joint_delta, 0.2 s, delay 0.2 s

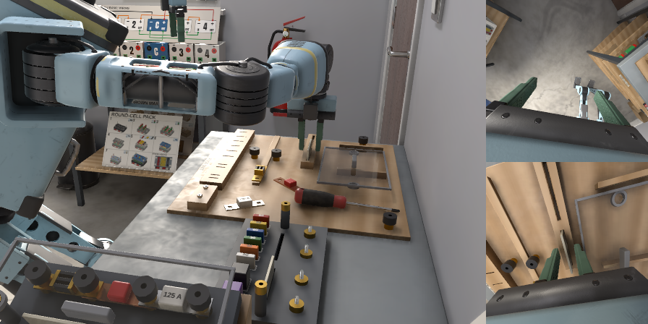R joints 115 28 -83 73 -97 93 -14, 622 -190 850, 0 -1 -100, 85 -52 1, 29. L joints 13 120 34 113 121 -90 37, 418 369 1046, 0 0 -100, 0 -100 0, 110. Torso joints 344. Base. Camera 128 -1147 1255, 29 87 -39, 95 -32 0

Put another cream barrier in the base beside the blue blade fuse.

R500500500500500500500471
